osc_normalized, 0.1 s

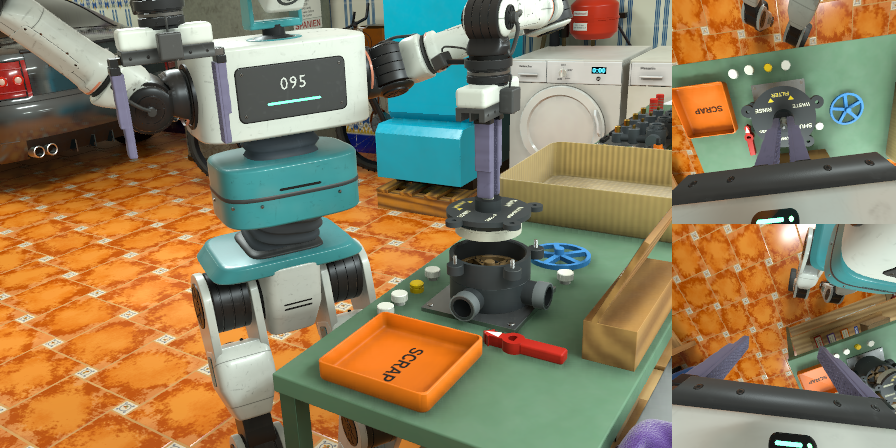R 291 -235 308, 0 0 -100, 0 100 0, 128. L 437 206 189, 0 0 -100, -52 86 0, 13. Camera 1325 -416 528, -87 35 -34, 40 91 -7

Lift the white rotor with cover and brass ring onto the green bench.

[0.000, 0.000, 0.000, 0.000, 0.000, 0.000, -1.00, -0.123, 0.069, 0.006, -0.004, -0.001, 0.043, 1.00]
